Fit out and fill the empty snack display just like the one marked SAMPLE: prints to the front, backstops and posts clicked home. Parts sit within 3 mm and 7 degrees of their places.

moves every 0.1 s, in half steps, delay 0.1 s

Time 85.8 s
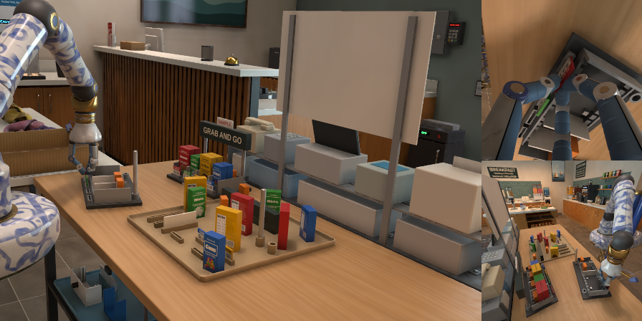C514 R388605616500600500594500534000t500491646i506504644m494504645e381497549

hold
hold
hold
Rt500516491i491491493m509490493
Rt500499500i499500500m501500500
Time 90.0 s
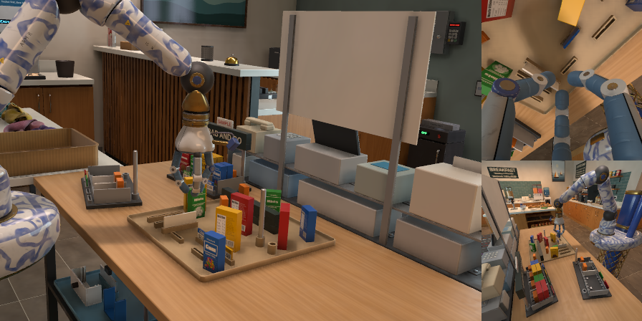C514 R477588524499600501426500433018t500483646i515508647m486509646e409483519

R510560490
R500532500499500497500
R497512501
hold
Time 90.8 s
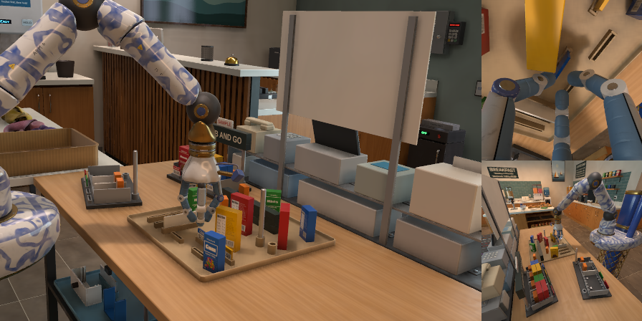C514 R481602520500600500419500441018t500483646i515508647m486509646e417490521

R502536504
R501536503
R500526500
hold
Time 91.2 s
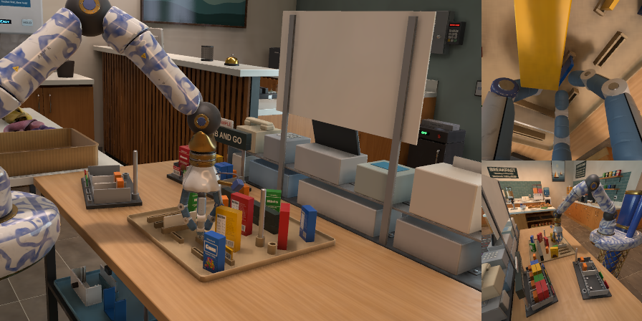C514 R481608521500600500419500442020t500482646i516509647m485509646e419493523

R500504500
hold
hold
Rt500502500i498499500m502499500
Rt500504500i496498500m504498500
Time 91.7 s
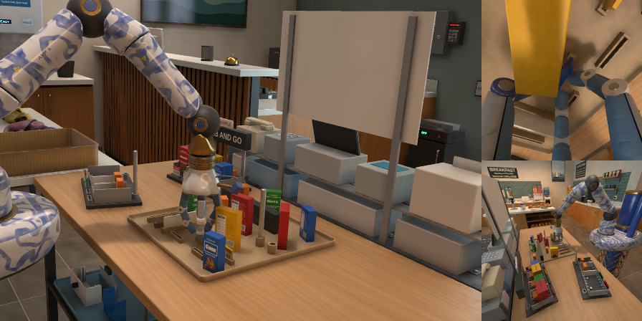C514 R481609521500600500419500442020t500482646i516509647m485509646e420493523

Ri496498500
Rt500504500i495498500m504498500
Rt500504500i495497500m504497500
Rt500504500m504497500
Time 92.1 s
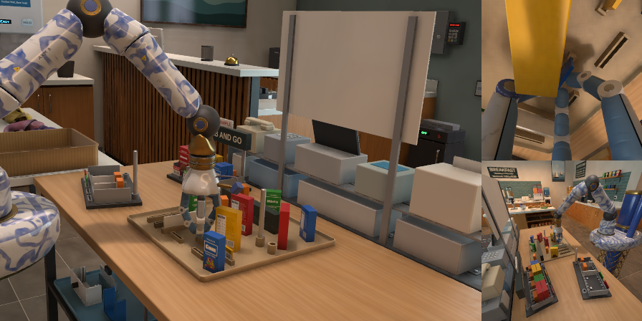C514 R481609521500600500419500442012t500486646i512507647m488507647e420493523

Rt500504500i495497500m504497500
Rt500499500i495497500m500500499
Ri495496499m500500499
Rt500510495i488492492m513492492
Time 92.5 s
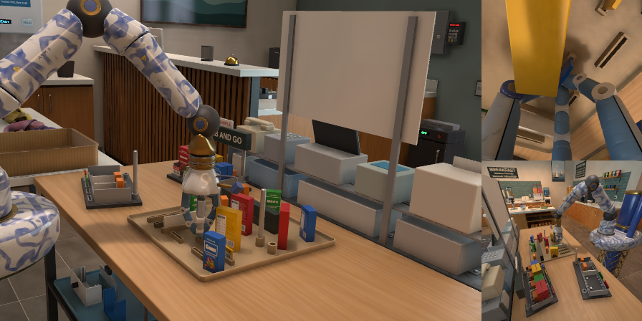C514 R481609521500600500419500442006t500488647i508505648m491505647e420493523

Rt500521489i478486481m524486483
Rt500527483i471483472m531482474
hold
Rm528483475
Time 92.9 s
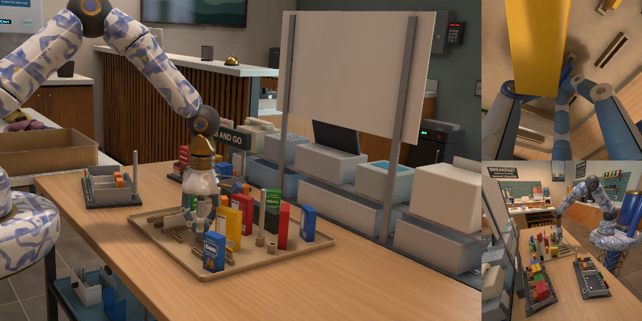C514 R481609521500600500419500442000t500489646i505504646m494504645e420493523

hold
hold
R500468500500498500500
R495438504500488500500
R480422515500458500500
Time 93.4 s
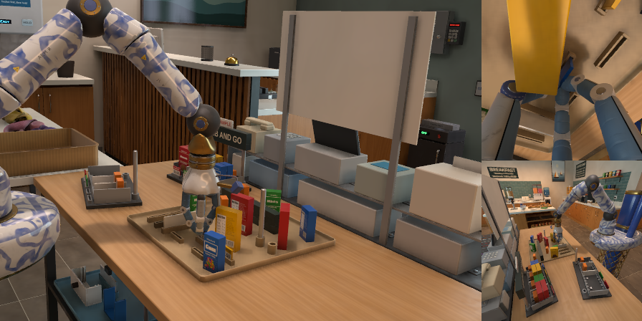C514 R481607521500600500419500441000t500490646i505504646m495504645e419492523

R466426525500428500500
R458442529499412502500
R457460531499406502500
R456474533499404502500
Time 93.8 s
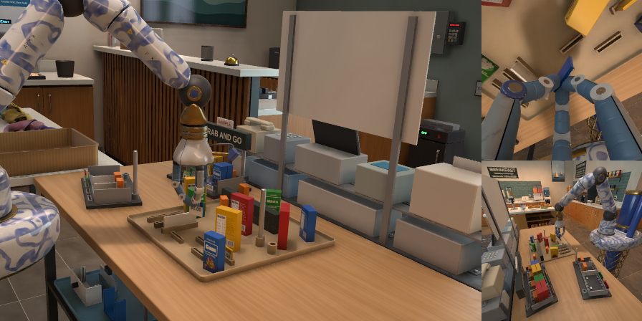C514 R475592525501600500452500412000t500490646i505504646m495504645e409483517

R456480533499404502500
R456484533501406503500
R456486533501406503500
R457488531502406501500
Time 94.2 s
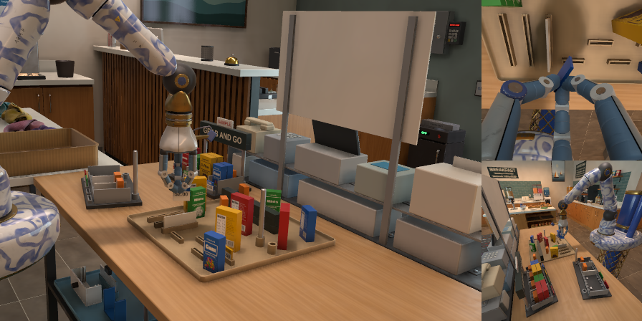C514 R465587532501600500521500402000t500490646i505504646m495504645e403477512

R454490531502404501500
R454492531499406502500
R457494531499406502500
R456494533502404501500
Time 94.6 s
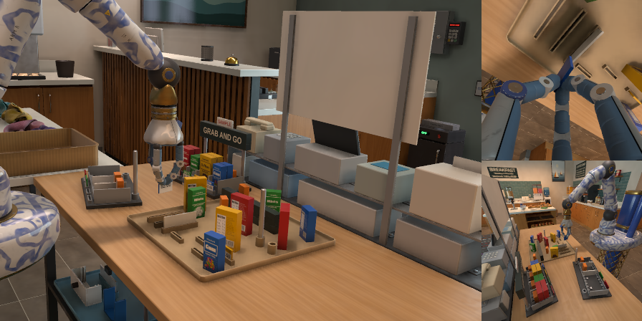C514 R457585537501600500573499432000t500490646i505504646m495504645e398474508

R455496530502406501500
R457498531502406501500
R456498533499404502500
R456498533500406500500
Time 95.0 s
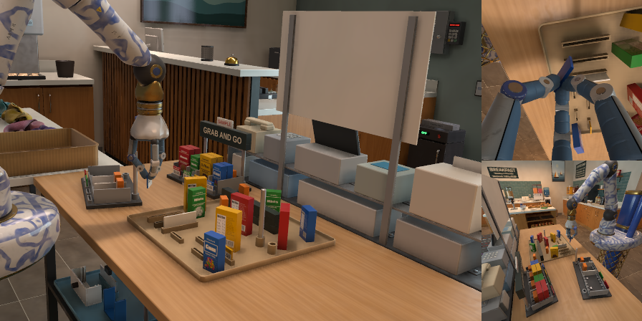C514 R446584545501600501600499504000t500490646i505504646m495504645e395473506

R454498531502406501500
R455500530501404503500
R457502531501404503500
R457502531502406501500
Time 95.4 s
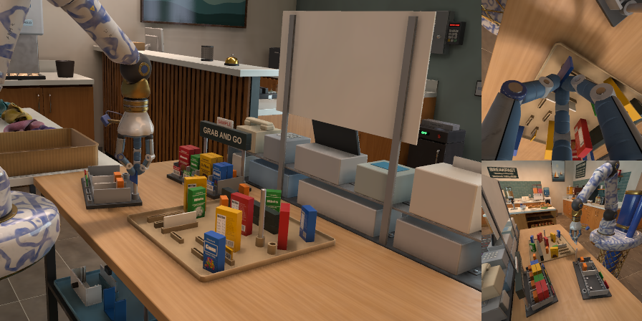C514 R437584552500600500574499568000t500490646i505504646m495504645e393472505

R454500531502406501500
R454500531502406501500
R457502531502406501500
R457502531502406501500
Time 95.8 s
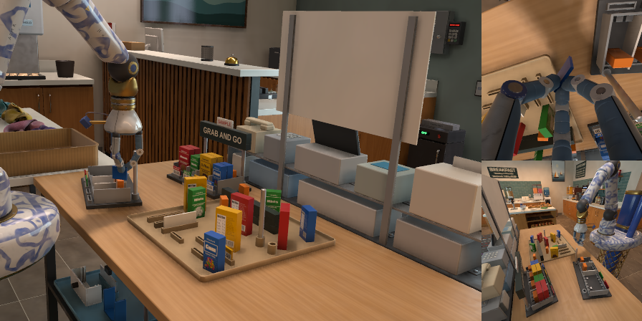C514 R428584558500600501513499599000t500490646i505504646m495504645e392472506

R455502530502406501500
R455504530502406501500
R457506531500406500500
R456506533500404500500
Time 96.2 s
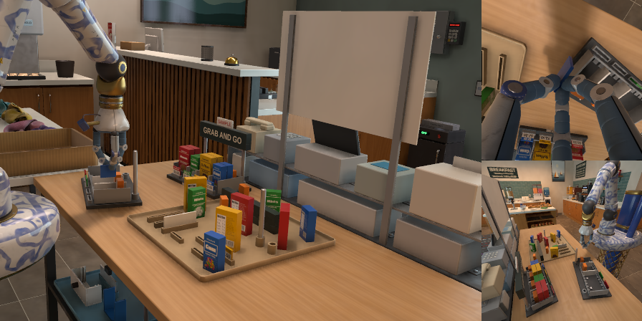C514 R418585565499600501447499585000t500490646i505504646m495504645e393472507

R454506531502406501500
R454510531502406501500
R457512531502406501500
R457518531502406501500
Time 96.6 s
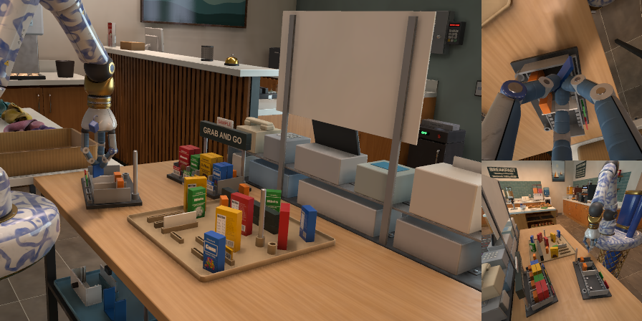C514 R409587571499600500405499530000t500490646i505504646m495504645e395474511

R459524528502412501500
R469534520502438501500
R483540510502466501500
R493528503500486500500
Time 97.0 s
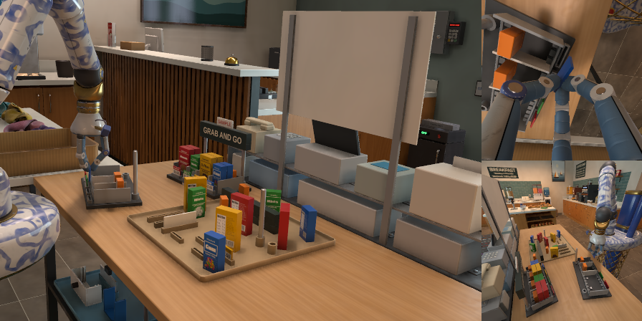C514 R401592577499600499404499471000t500490646i505504646m495504645e399478516

hold
hold
hold
hold
